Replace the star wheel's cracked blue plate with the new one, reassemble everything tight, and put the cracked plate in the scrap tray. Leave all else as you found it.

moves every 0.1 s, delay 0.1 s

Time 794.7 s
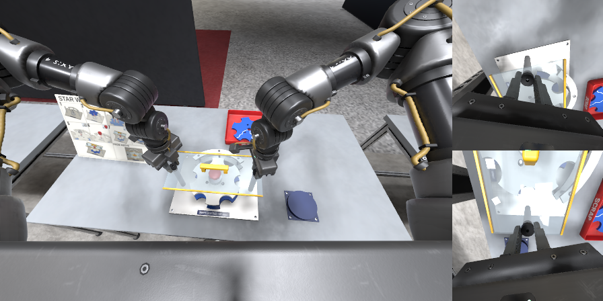C554 R527619312500600500481500598026e579522328 L452619318500600500551500586026e398523320 E500554

hold
hold
R499501500500524500500 L500502499500523500500
R499501500500547500500 L500502499500547500500e501499500
R499501500500559500500 L500502499500559500500
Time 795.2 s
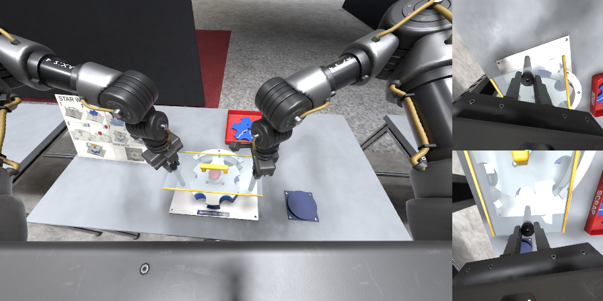C554 R527619312500600500512500599026e579523328 L452619318500600501574500567026e398523320 E500554

R499501500500560500500e499499500 L500502499500560500500
R499501500500561500500 L500502499500560500500
R499501500500561500500 L500502499500560500500
R499501500500561500500 L499502499500560500500e501502500
R499501500500561500500 L499502499500560500500
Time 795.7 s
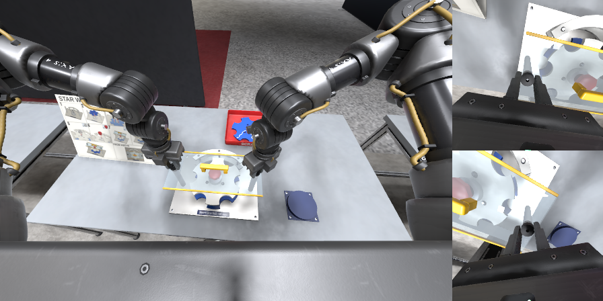C554 R527619312500600500592500539026e579523328 L452619318500600500595500470026e397523320 E500554

R499501500500561500500e499499500 L499502499500560501500
R499501500500561500500 L499502499500560501500
R499501500500561500500 L499502499500561501500e502500501
R499501500500560500500 L499502499500560501500
R499501500500560500500 L499502499500559501500
